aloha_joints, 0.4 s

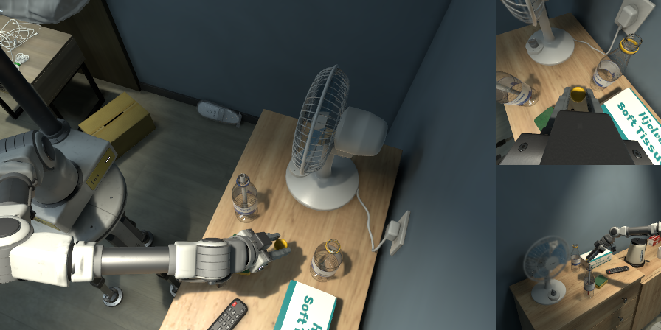R joints 48 59 69 87 -29 40 -44, 650 41 151, 37 53 -76, 82 -57 0, 30. Torso joints 377. Camera 721 -240 1032, -22 44 -87, 93 37 -4
[0.844, 1.033, 1.196, 1.512, -0.499, 0.703, -0.764, 0.38, 0.377]

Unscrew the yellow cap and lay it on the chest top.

[0.805, 1.168, 1.077, 1.551, -0.570, 0.540, -0.806, 0.26, 0.377]
